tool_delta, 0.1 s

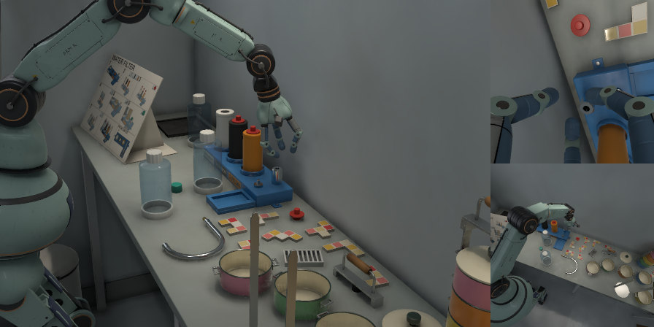R 107 609 1543, 27 96 4, -89 23 40, 35, tips 0 -26 146, 22 13 146, -22 13 146. Base. Camera 777, 0 39 92, 100 -1 0

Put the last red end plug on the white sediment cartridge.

R540480533490506501501t500500500i500501500m500500500 B500500500
